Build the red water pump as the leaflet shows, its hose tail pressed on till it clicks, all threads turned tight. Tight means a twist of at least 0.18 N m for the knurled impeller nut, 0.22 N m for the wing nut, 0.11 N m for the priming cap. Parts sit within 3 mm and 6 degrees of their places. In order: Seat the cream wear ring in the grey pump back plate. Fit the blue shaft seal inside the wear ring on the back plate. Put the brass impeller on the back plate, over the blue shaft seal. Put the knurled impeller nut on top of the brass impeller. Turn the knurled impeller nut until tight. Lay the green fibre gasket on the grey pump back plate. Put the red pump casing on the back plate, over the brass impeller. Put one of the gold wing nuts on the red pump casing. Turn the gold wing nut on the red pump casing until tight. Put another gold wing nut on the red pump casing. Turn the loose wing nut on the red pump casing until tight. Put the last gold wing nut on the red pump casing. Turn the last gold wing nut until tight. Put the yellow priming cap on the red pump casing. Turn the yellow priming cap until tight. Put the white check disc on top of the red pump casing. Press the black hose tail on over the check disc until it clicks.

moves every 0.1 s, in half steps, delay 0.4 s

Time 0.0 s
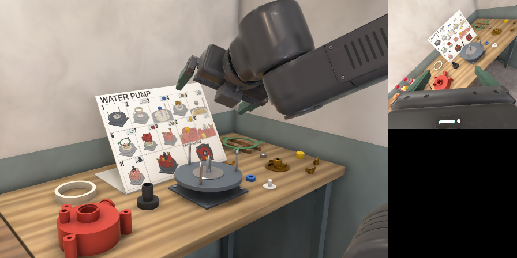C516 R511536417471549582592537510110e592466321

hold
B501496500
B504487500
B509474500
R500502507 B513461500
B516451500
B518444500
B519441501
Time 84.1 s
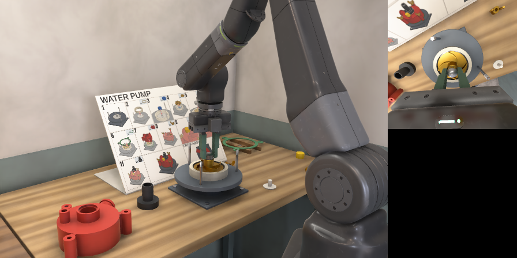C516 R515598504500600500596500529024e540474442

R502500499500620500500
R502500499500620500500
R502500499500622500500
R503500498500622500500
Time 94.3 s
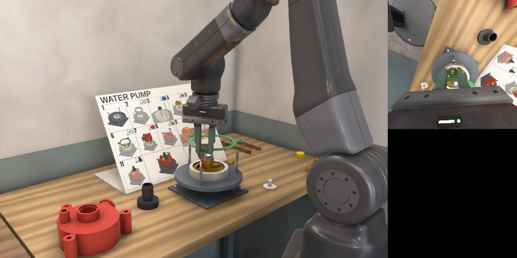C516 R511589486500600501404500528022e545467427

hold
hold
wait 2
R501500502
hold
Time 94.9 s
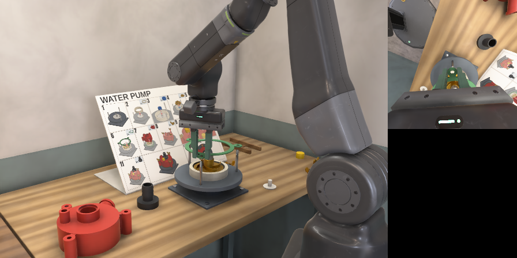C516 R509590484500600500404500528022e544468426

hold
R500498497
R500500497
R500508497
R500518497500498500500
R502524499
R502522499
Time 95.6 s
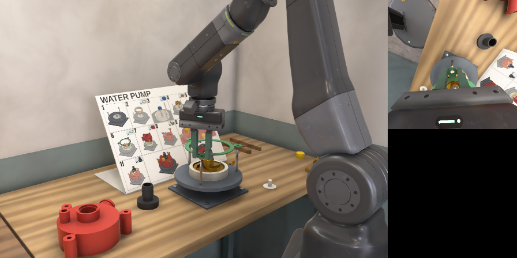C516 R509590484500600500404500528022e544468427

R502512499501500502500
hold
hold
hold
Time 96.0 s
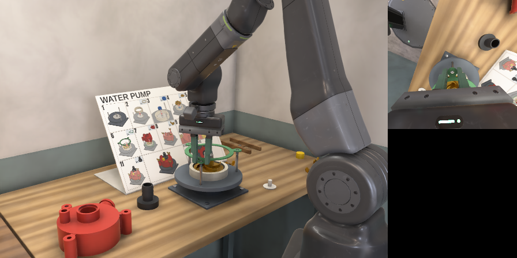C516 R509595484500600500404500527022e542469428

R499524498
R499550498
R502560499
R502552499
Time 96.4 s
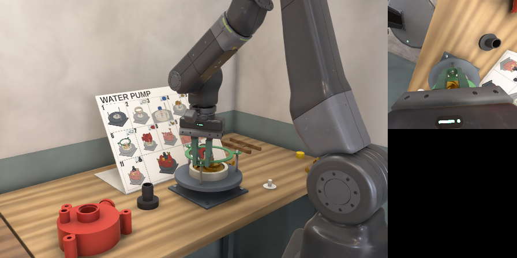C516 R509596484500600500404499527022e542469429

R502536499
R502520499
hold
hold
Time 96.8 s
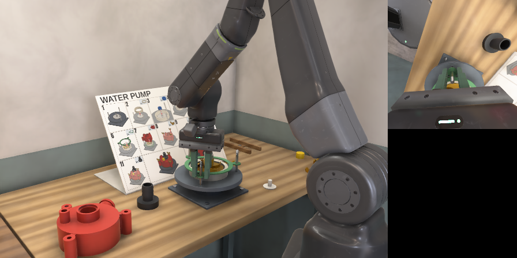C516 R509606484500600500404500527022e537472434

R500498497
hold
hold
hold
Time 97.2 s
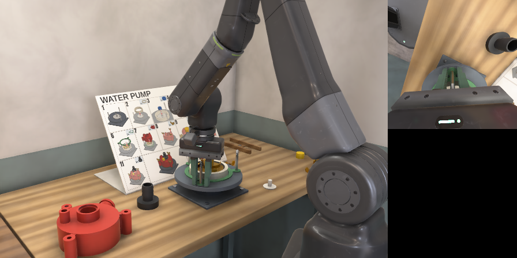C516 R509610484500600500404499527022e534475437

R502498499500500500540
R502498499500500500540
R502500499500500500540
R502500499500500500540
R502498499500500500532
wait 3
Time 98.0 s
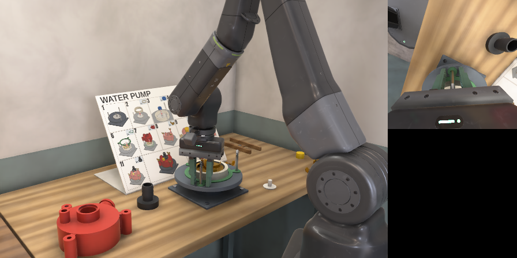C516 R509610484500600500404500527041e534475437

hold
hold
R500488497
R500468497
